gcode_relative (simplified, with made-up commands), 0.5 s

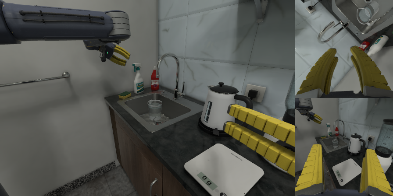R 551 -290 451, 51 86 -7, 86 -51 -8, 110. L 621 511 467, 81 -27 -51, -26 61 -74, 39. Camera 283 -355 572, 45 81 -39, 87 -50 -3

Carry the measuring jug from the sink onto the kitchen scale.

T2 G91 G1 X36.5 Y-41.7 Z-65.3 A27.3 B-1.9 C-24.4 S24.6
